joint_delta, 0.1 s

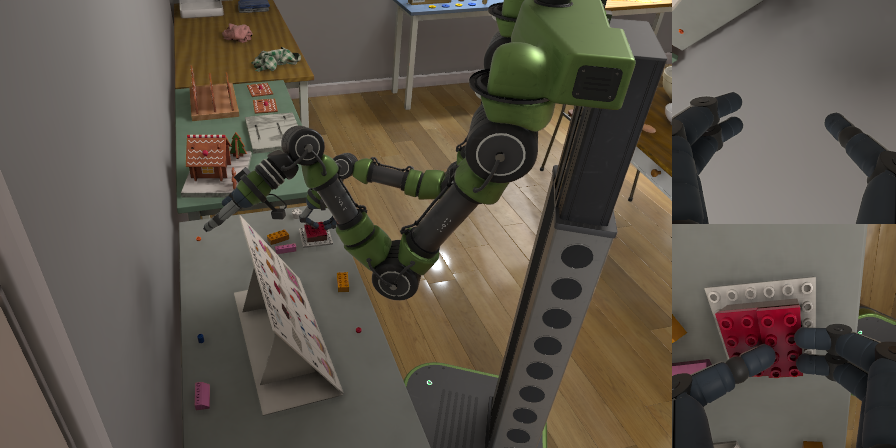R joints 4 5 89 22 -59 143, 563 -218 774, 2 -1 -100, -89 -46 -1, 15, tips 0 -15 128, 12 16 130, -12 17 130. L joints 0 20 129 -40 -97 -102, 617 291 1159, 71 0 -71, 6 100 6, 70, tips 0 44 145, 12 -43 146, -12 -43 146. Torso joints 640. Base. Camera 115 1151 1843, 23 -78 -59, -96 -28 0

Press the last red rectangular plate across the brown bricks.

R501505467506523488485t500520487i500483490m500484491 L499502496499501501501t500500500i500500500m500500500 B500500500
